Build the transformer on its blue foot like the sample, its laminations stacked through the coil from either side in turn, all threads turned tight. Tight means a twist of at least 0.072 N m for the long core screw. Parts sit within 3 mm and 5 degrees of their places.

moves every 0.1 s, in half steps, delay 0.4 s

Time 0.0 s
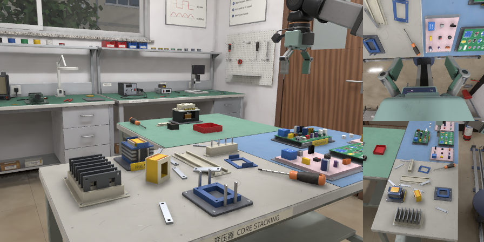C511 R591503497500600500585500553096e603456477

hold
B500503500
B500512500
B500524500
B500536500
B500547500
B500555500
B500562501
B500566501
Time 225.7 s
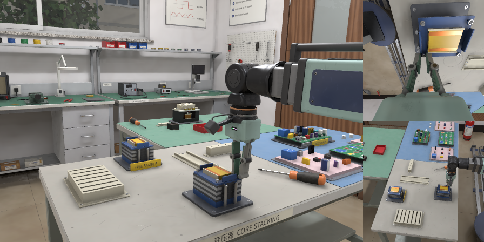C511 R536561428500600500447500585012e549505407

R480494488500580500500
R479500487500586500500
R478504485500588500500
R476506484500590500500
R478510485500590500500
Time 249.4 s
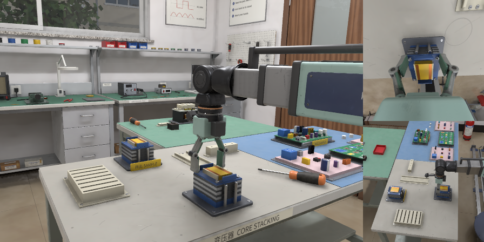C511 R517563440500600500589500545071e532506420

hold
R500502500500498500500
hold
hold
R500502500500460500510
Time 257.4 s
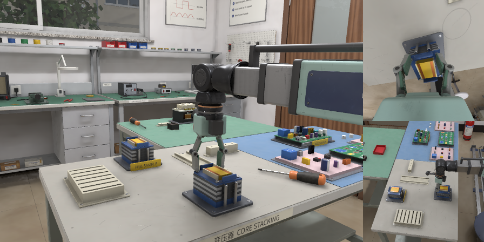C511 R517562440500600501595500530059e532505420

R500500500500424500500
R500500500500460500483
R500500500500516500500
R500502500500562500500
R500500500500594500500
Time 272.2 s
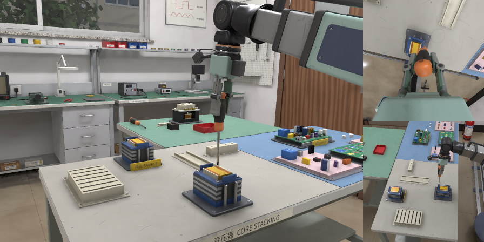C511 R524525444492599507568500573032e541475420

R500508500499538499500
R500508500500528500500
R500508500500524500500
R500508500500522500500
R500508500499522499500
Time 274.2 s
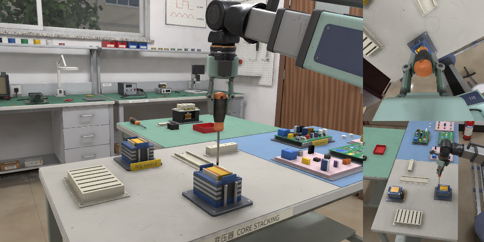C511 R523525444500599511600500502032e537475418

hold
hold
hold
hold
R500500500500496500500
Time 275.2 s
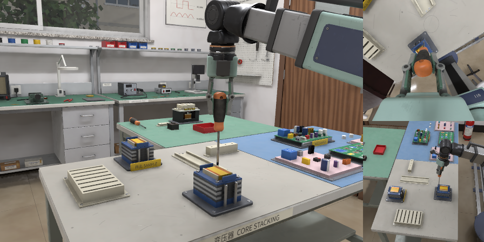C511 R523525444501599511600500497032e537475418

R502476493500382500500
R500480483500368500500
R498488469500362500500
R498494455500360500500
R495498443500360500500
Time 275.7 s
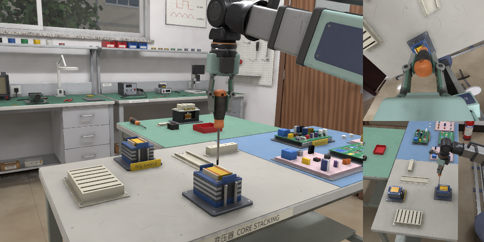C511 R523523444498599510598500520032e538473418

R494498433500360500500
R493500429500360500500
R494500428500360500500
R493500432500358500500
R493500438500358500500
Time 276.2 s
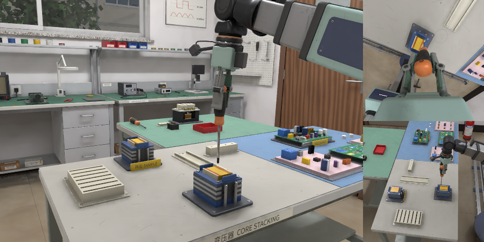C511 R523520438490599504542500591032e542471416

R494504450500360500500
R496508465500360500500
R498514480499360501500
R497518491499366501500
R497514497499402501500
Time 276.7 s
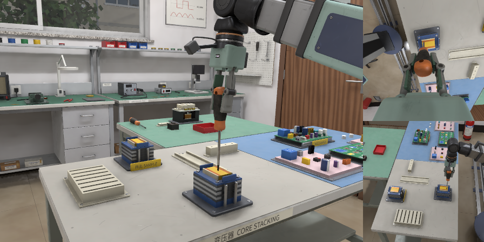C511 R522520424491599495449500586032e541472408

R499508499500444500500
hold
hold
hold
hold
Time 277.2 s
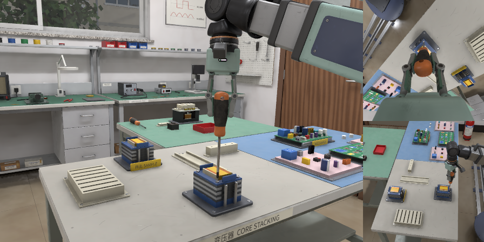C511 R521523419499599489401500511032e536474407

hold
R500504503500506500500
R500506503500510500500
R500510503500514500500
R500510503500514500500
R500510500500516500500
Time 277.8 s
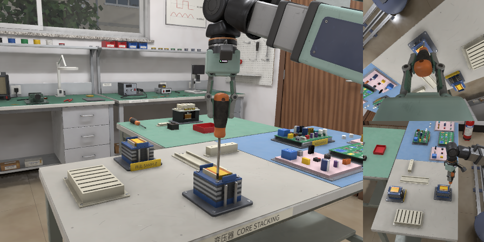C511 R521523419500599490400500502032e536474407

R501510501501524499500
R500508500501556499500
R501508501501592499500
R503508500501622499500
R501508499501634499500
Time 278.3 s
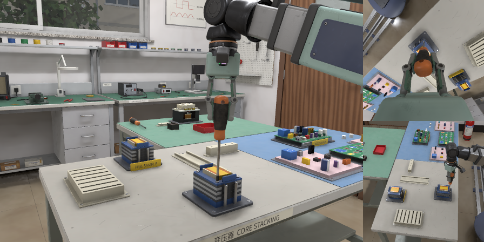C511 R521524419499599489401500511032e536475407

R501508499501640499500
R501508499501640499500
R501508499501642499500
R501508499501640499500
R501508499501640499500
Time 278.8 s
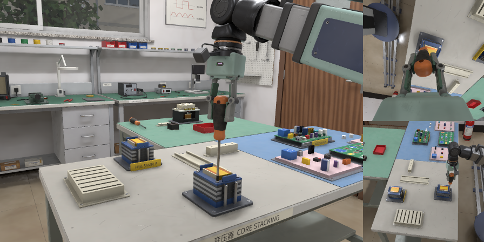C511 R521524419492599492429500571032e540476406

R500506497501640499500
R499506499501640499500
R499506499500640497500
R500506500500640497500
R500506500500634497500
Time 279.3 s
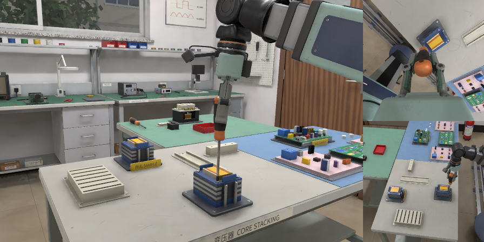C511 R521525419489599502518500598032e542476400

R500506500501612499500
R500506500501584499500
R500500500500486500500
hold
hold
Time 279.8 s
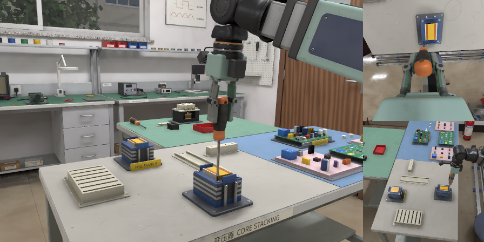C511 R521525418495599509590500543032e540476396

hold
hold
hold
R500504500500518500500
R500506500501536499500
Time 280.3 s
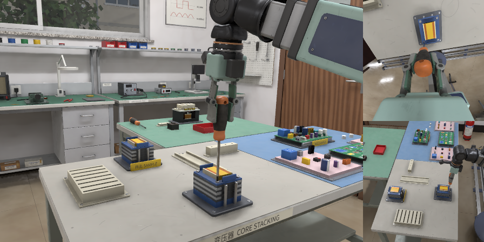C511 R521525418495599509591501541032e539476396

R500508500501550499500
R499508499500556497500
R500508500499558499500
R500508500499558499500
R500508500500558500500
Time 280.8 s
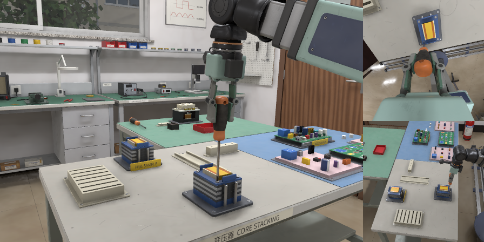C511 R521525418496599510595500532032e539476395

R500508500500560500500
R500508500500560500500
R500508500499560499500
R500508500499560499500
R500508500500558500500
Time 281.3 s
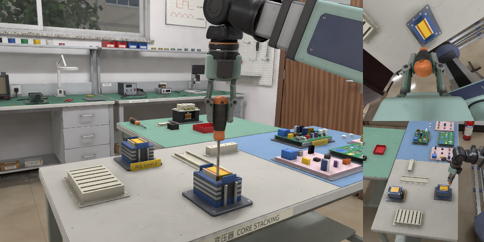C511 R520525418500599511600500495032e536476395

R500508500500548500500
R500508500500536500500
R500508500499528499500
R500508500499524499500
R500508500500522500500
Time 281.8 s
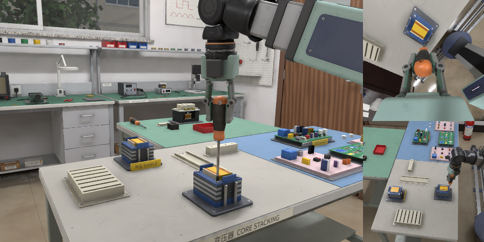C511 R520525418505599510590500457032e534476396

R501508501500522500500
R501508501499522501500
R501508501497522500500
R500508500499522499500
R500508500500522500500
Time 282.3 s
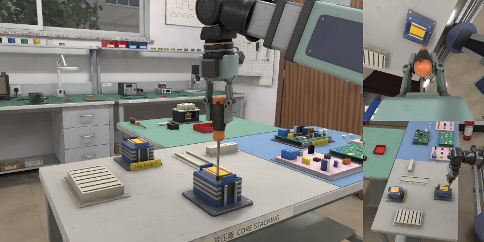C511 R520525418506599509581500442032e533476396

R500508500500522500500
R500508500500522500500
R500508500500522500500
R500508500500522500500
R500508500499522501500
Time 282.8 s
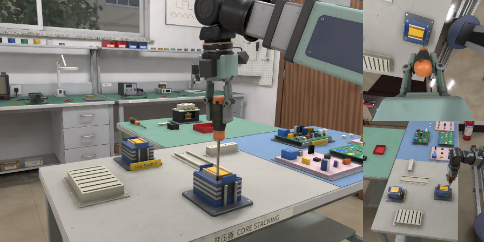C511 R520525418507599508573500431032e532476397

R501508501499522501500
R500508500499522501500
R500508500500524500500
R500508500500534500500
R499508501500546500500
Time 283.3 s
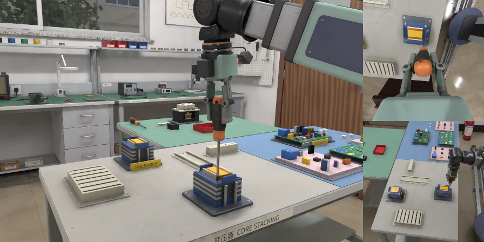C511 R520525418508599507563501422032e532476397

R500508503499554501500
R500508503499558501500
R499508501499550501500
R500508500500538500500
R500508500500528500500
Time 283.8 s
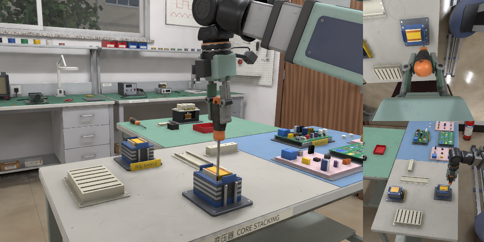C511 R520525419510599506546501411032e531476398

R500508500500524500500
R500508500500524500500
R499500501500498500500
hold
hold
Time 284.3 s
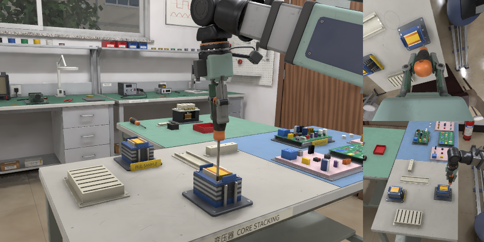C511 R520525419511599503521501402032e530476400

R500500500
hold
hold
R500500500500496500500
R501500499499492501500
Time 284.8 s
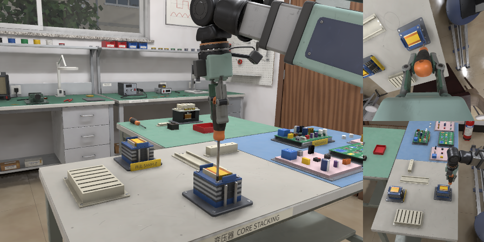C511 R520525419511599503521500402032e530476400

R501496499499492501500
R501492499499488501500
R501486499500454500500
R501480499500412500500
R501480499500376500500
R501482499500360500500
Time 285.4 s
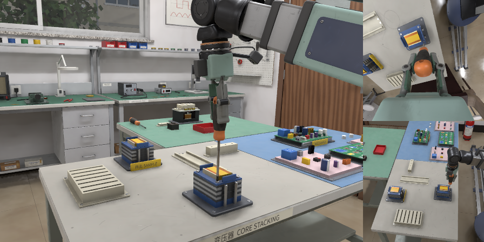C511 R520525419510599503524500403032e531476400

R500486503500356500500
R497490508500354500500
R493494515500352500500
R488496520501352499500
R487498524501352499500
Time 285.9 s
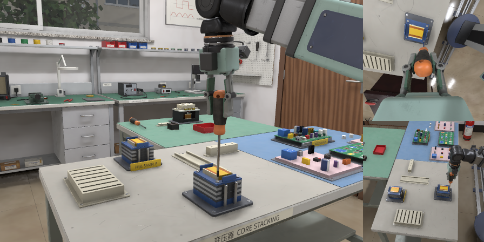C511 R520521418506599508579500439032e533473397

R485498528500352500500
R482500531500352500500
R481500535500352500500
R480500536501352501500
R480500536501352501500
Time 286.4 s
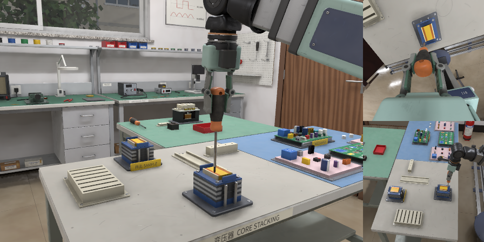C511 R519520422496599510594500535032e536472398

R480500536501352501500
R480500534501352499500
R481500532501352499500
R483500528500354500500
R485500525500354500500
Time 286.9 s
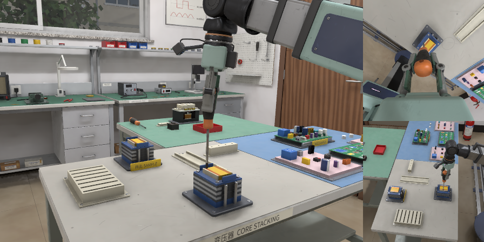C511 R515520429489599502519500598032e536472408

R487504521500352500500
R491506514500352500500
R491510508500352500500
R494512503500352500500
R496514501500356500500
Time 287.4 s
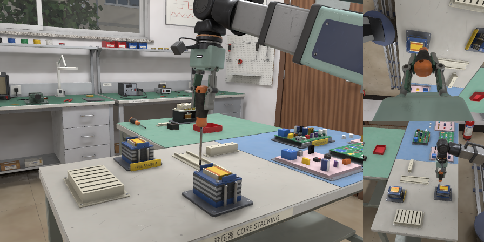C511 R511520435493599492426500568032e530471419

R497512500500392500500
hold
hold
hold
R500498500500498500500
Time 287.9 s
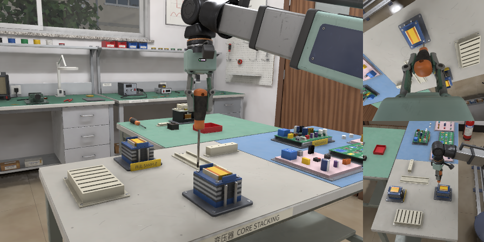C511 R510522436503599490404500474032e524472423

hold
hold
hold
R501504499500504500500
R504506499500510500500
R504510499500512500500
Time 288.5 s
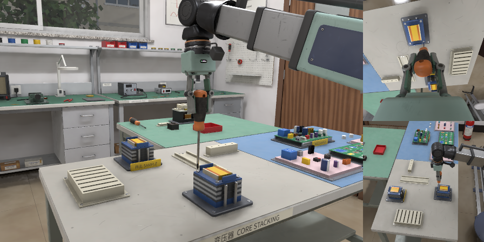C511 R510523436505599491410500457032e522473423

R503510500500514500500
R500510500500516500500
R500510500500524500500
R500508500500558500500
R500508500500596500500
R500508500500628500500
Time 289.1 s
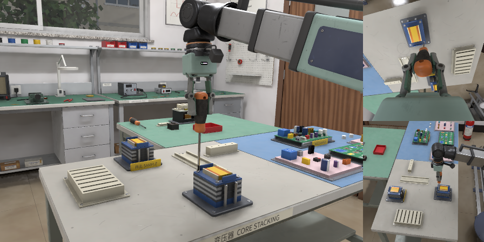C511 R510524436504599490407500463032e523474423

R501508499500642500500
R501508499500646500500
R503508500500648500500
R501508499500648500500
R501508499500648500500
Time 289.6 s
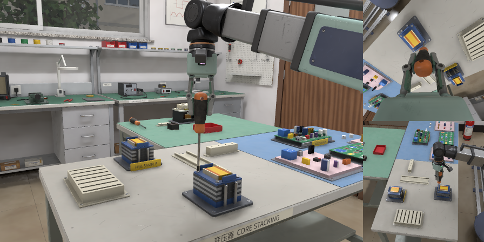C511 R510524436498599490401500515032e525474423

R501508499499648499500
R500508500499648499500
R500508500499648499500
R499508499499648499500
R500508497499646499500
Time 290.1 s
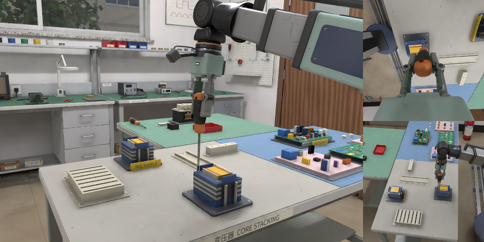C511 R511524436490599496460499592032e531475419

R499508499499646499500
R499508499499646499500
R499506499499646499500
R499506499499648499500
R499506499499648499500
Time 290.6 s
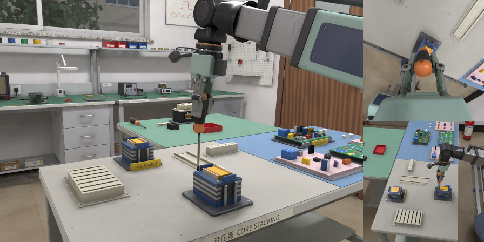C511 R510524435491599506557500582032e531475414

R500500500500500500500
hold
hold
hold
hold
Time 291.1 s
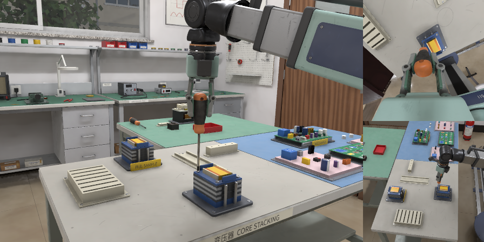C511 R510525435500599511600500498032e526475411

hold
R500500500500500500500
R500504500500516500500
R499506499499532499500
R499508499499546499500
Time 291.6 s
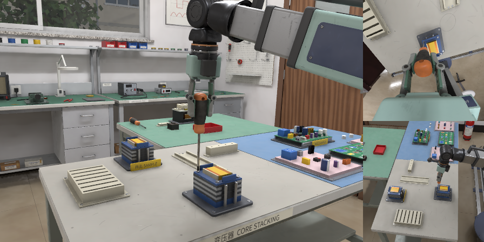C511 R510525435497599510597501526032e528475411

R499508499499554499500
R500508500499556499500
R500508500499558499500
R500508500499558499500
R500508500499556499500
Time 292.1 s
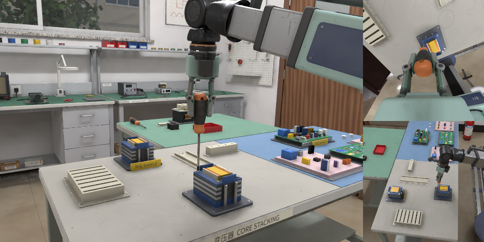C511 R510525435499599511599500510032e527475411

R500508500499546499500
R500508500499536499500
R500508500499528499500
R500508500499524499500
R500508500499522499500
